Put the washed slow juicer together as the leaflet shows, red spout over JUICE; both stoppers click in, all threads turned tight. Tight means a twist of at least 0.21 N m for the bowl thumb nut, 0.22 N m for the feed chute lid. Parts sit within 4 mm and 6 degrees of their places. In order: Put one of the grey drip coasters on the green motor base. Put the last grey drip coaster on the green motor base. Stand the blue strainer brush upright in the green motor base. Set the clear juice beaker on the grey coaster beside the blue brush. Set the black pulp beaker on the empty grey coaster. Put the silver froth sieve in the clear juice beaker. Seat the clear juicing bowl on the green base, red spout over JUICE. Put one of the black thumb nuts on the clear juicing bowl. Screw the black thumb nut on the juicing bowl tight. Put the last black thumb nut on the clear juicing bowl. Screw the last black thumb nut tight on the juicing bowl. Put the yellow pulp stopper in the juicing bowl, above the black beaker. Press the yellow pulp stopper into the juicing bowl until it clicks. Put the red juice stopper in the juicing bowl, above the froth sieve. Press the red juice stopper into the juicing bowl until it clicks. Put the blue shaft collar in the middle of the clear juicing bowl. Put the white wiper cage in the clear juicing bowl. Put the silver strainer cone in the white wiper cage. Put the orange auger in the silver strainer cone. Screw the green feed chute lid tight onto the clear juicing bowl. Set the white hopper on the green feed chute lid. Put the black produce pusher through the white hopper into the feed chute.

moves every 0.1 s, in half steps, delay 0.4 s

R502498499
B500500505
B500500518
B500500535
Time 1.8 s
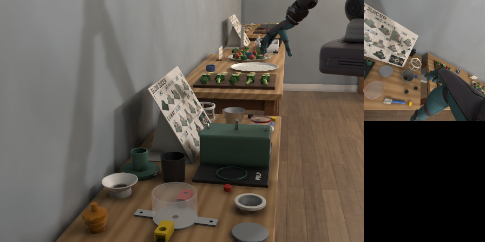C518 R593572686500600500418500558096t515488623i521606624m504606625r487607622l472604602e618445627

B500500550
B500500561
B500500568
B500500569
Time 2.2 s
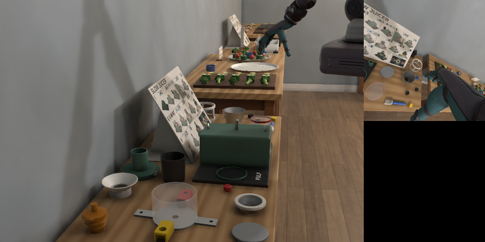C518 R589571684500600500416500555096t515488623i521606624m504606625r487607622l472604602e617445626

B500500564
B500500555
B500500542
B500500525
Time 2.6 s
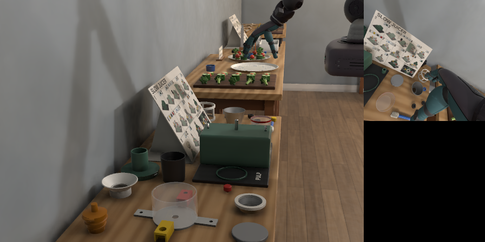C518 R572571671500600500408500539096t515488623i521606624m504606625r487607622l472604602e611445620

hold
hold
hold
hold
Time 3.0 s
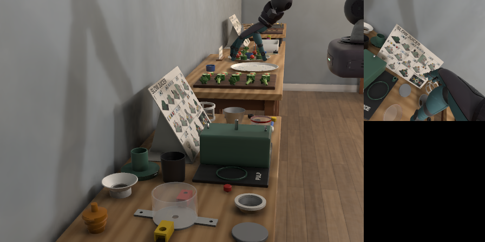C518 R560571659500600500403500525096t515488623i521606624m504606625r487607622l472604602e606445613

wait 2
R498502502
R490510506500500502500
R478522515502502504500
R467534521
R455550527504504506500e453540545
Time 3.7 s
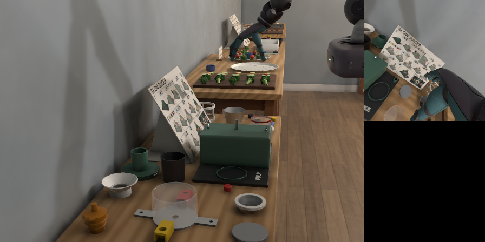C518 R560571658500600500403500524096t515488623i521606624m504606625r487607622l472604602e605445612

R447564534504506506500e446552556
R441578536504510508500e440564564
R439592538504512508500e436576568
R441606536504514506500e434588572
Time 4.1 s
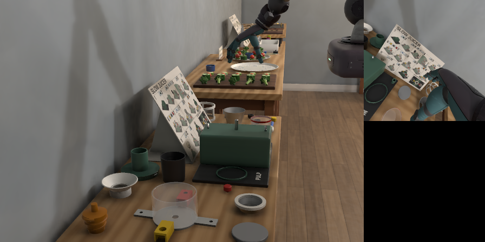C518 R557574660499600501403499525096t515488623i521606624m504606625r487607622l472604602e602448615

R449620532502518504500e436600574
R457630527502520504500e440608574
R467636521500522502500e448614570
R476638513500524500500e454620563
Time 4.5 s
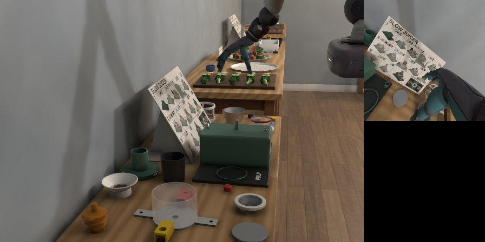C518 R547586666496600502404495529096t515488623i521606624m504606625r487607622l472604602e593457624

R486636504498524498500e464616557
R496628498496524496500e472610549
R504618494496522494500e479600541
R510602490496520494500e485588532
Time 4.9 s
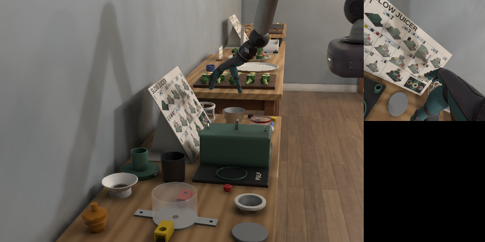C518 R539606671494600504408493538096t515488623i521606624m504606625r487607622l472604602e583473636

R512582490496518494500e489570522
R510560490e493552516
R508536492498508496500e496534510
R504518496e498516504
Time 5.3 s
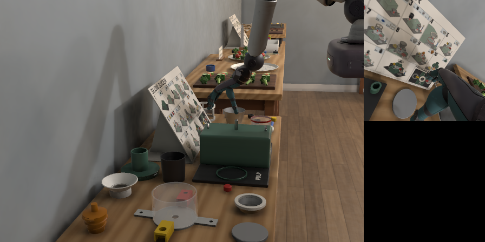C518 R538627671497600502414496550096t515488623i521606624m504606625r487607622l472604602e579491645

Re498506500
hold
hold
hold
